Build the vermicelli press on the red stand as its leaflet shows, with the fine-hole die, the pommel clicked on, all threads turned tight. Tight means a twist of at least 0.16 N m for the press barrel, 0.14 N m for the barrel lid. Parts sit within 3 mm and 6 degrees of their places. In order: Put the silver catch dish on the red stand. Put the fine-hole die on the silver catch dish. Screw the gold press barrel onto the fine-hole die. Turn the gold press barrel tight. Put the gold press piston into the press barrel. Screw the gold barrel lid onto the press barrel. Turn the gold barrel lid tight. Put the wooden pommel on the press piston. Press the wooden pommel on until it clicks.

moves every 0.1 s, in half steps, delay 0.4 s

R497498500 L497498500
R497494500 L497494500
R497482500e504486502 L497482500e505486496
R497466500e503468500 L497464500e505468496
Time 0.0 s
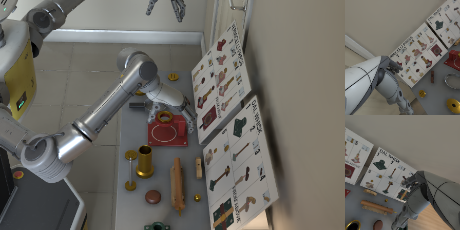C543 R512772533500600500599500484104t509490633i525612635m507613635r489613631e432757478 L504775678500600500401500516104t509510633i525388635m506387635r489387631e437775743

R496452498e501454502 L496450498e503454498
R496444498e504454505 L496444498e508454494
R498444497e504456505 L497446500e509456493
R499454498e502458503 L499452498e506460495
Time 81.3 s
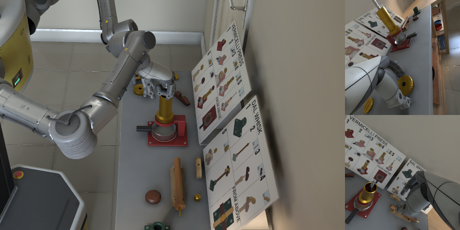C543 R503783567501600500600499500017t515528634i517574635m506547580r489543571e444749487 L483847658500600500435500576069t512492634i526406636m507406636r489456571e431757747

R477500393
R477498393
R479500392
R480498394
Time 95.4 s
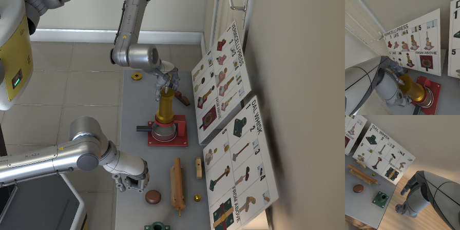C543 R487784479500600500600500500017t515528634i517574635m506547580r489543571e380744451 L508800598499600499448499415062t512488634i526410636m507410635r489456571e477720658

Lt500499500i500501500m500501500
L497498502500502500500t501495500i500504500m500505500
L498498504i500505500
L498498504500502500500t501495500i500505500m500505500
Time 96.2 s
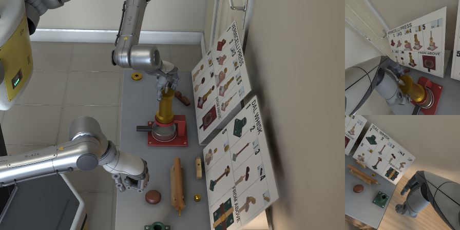C543 R487784479501600500600499500017t515528634i517574635m506547580r489543571e380744451 L508800598500600500448500414053t513484634i526415636m507415635r489456571e477720658

L498498501499542498500t502476496i499511498m500510497r500500497
L500498503499570498500t502471494i499515497m500514496r500500497
L500498503498590501500t502472494r500500497e496500572
L500498503498600501500t502470493i499516497m500514496r500500497
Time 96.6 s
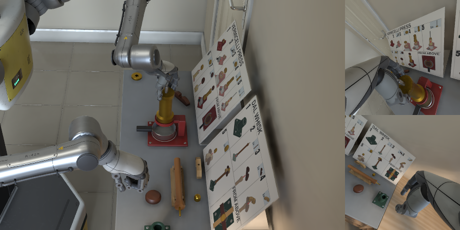C543 R487784479501600500600499500017t515528634i517574635m506547580r489543571e380744451 L508800598500600501440500420050t513483634i525416636m507417635r489456570e477720659

L498498501497604500500t502470493r500500497e488510598
L498498501497606500500t502470493i498515497r500500497
L498498501497606500500t502470493r500499497e480520597
L498500501497604500500t502470493r500499497
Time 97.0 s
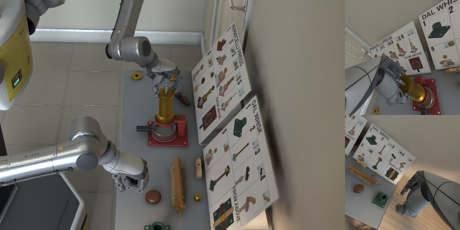C543 R487783479501600500600499500017t515528634i517574635m506547580r489543571e380744451 L508800598499600501407499464048t513482634i526417635m507418635r489456567e476720673

L498498501497604500500t502470493r500499497e476508570
L498498501497598500500t502470493r500499498
L496500501498590501500t502470493e482472516
L497500502497582502500t502470493r500499499e486454488
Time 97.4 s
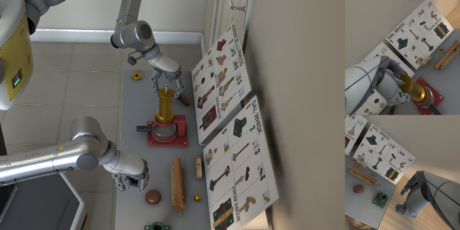C543 R487784479501600500600499500017t515528634i517574635m506547580r489543571e380744451 L508800598499600501408499539048t513482634i525417635m507418635r489455563e472723693

L498498501496572501500t502471493e495470481
L498498501497566500500t502471493e513528497
L498498501500568500500t502470493e530586509
L498500501501584502500t502470493
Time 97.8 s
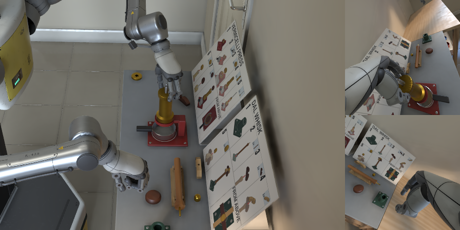C543 R487784479500600500600500500017t515528634i517574635m506547580r489543571e380744451 L508800598500600501453499588048t513482634i525417635m507418635r489454561e468717697

L497500502500598503500t502470493
L496498501498604501500t502470493
L496498501498606501500t502470493
L497498502501606502500t502470493e536546400
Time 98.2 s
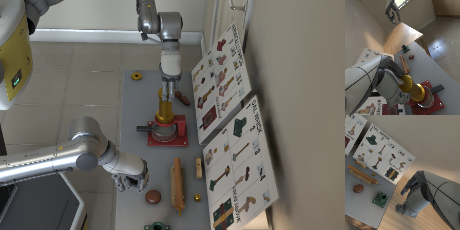C543 R487783479501600500600499500017t515528634i517574635m506547580r489543571e380744451 L509800598501600501503499600048t513482634i526417635m507418635r489454560e472729698

L497498502502606503500t502470493
L496498501503606500500t502470493e524516382
L497498502503600500500t502470493e515504389
L497498502503586500500t502470493
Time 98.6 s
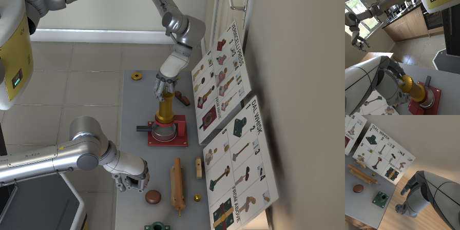C543 R487784479500600500600500500017t515528634i517574635m506547580r489543571e380744451 L509800598501600499578500563048t513482634i526417635m507418635r489454560e479742684

L497498502503566500500t502470493
L497498502503538500500t502470493
Lt502470493
Lt502470493
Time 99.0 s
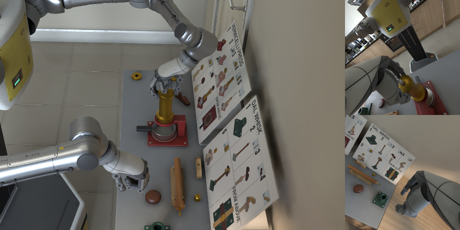C543 R487784479500600500600500500017t515528634i517574635m506547580r489543571e380743451 L508800598500600498600500507048t513482634i526417635m507418635r489454560e482744665

Lt502470493
Lt501479496i499510499m499509498
Lt500494500i500503500m500503500
L497498502503498500500t500501500i500499500m500499500
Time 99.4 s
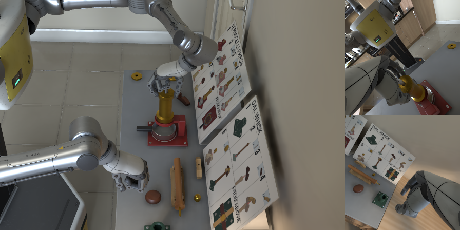C543 R487784479501600500600499500017t515528634i517574635m506547580r489543571e380743451 L508801598500600499600500490048t513482634i526417635m507418635r489454560e483745661

hold
L497498502502492499500i500499500m500499500e501496494
L498498504502472499500t500500499i500499500m500499500e500496513
L498498504500448500500t500502500i500497500m500497500
L499498506500422500500t499506500i500494500m500494500r500501504e495496562
L499498506500404500500r500501506
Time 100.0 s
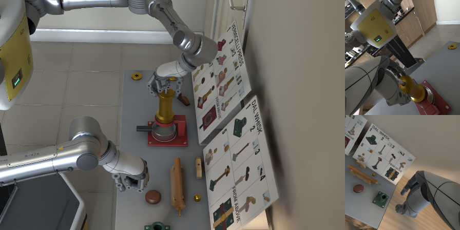C543 R487784479501600500600499500017t515528634i517574635m506547580r489543571e380744451 L508800598500600500600500491052t513485634i526416635m507417635r489454560e483744661

L499498506497396500500t500502500r500501506e484484596
L498498504497394500500r500501506
L498496504497394500500t500498500m500499500r500501505e470464592
L498498504497396500500r500501504
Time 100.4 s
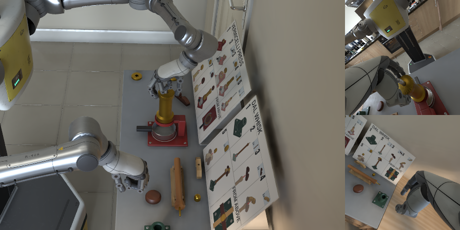C543 R487784479501600500600499500017t515528634i517574635m506547580r489543571e380744451 L508801598500600501594499534060t512489634i526412635m507412635r489454562e481743674

L498498504497400500500r500501502e463436560
L498498504499402498500
L500496503498414497500
L497496502496428498500
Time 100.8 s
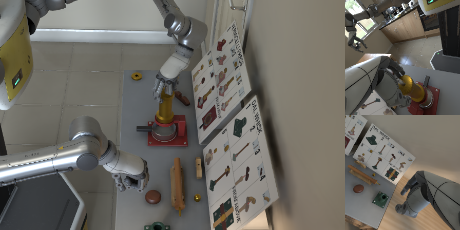C543 R487783479500600500600500500017t515528634i517574635m506547580r489543571e380743451 L509801598500600502536499593062t512489634i526410635m507410635r489456570e475735692

L495498504497434500500e486466501
L495498504499430498500
L497500502499422498500
L498500501498414497500
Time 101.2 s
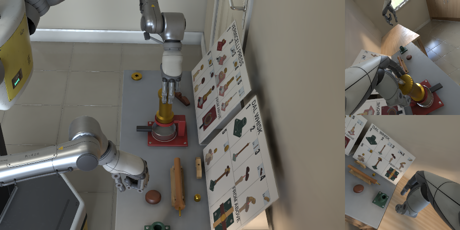C543 R487784479501600500600499500017t515528634i517574635m506547580r489543571e380744451 L509801598499600501480499598062t512488634i526410635m507410635r489457571e468718696

L498498501499406496500
L500496500500398497500e526506442
L499498498500396497500
L497498500500396497500e525486402
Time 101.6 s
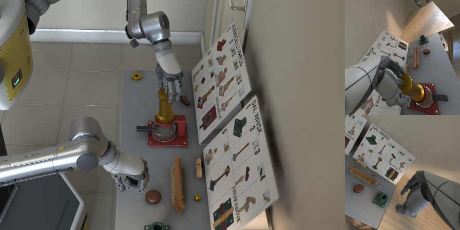C543 R487784479500600500600500500017t515528634i517574635m506547580r489543571e380744451 L508801598498600501433498574062t512488634i526410635m507410635r489457571e469721698

L498498501502396499500
L500496503504394499500e516486391
L497496502504394499500
L497496502504400499500
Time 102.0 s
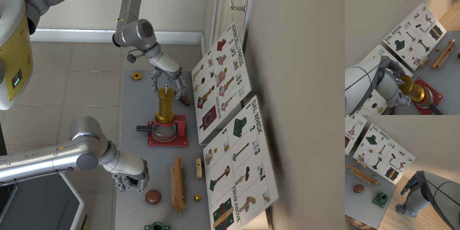C543 R487784479501600500600499500017t515528634i517574635m506547580r489543571e380744451 L508801598499600499401499510062t512488634i526410635m507410635r489457571e474720684

L497496502503416500500e504502421
L497498502503436500500
L497498502502466499500
hold
